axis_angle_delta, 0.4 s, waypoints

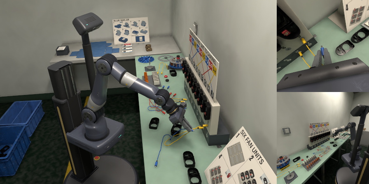R 648 110 129, 64 14 -75, 22 -97 0, 10. Base. Camera 1049 -874 956, -51 70 -49, 83 56 -6

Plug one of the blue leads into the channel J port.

position: 1.8 5.2 -5.6; rotation: 0.02 0.01 1.00 22.1; gripper: 0.0
